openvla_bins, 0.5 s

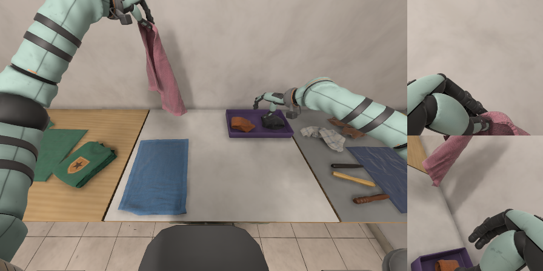R 234 -101 560, -15 48 86, -57 -76 32, 37, tips 13 14 104, 18 64 105, 3 64 105. L -181 -378 455, 26 6 96, -31 95 2, 0, tips 12 -32 105, 18 -45 106, 4 -45 106. Base. Head 0 45. Camera 1438, 0 -66 -75

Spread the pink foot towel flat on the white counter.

125 127 128 128 128 128 119 128 128 128 128 128 128 128 128 128 125 128 129 127 128 128 0 128 128 128 128 128 128 128 128 128 106 97 128 128 128
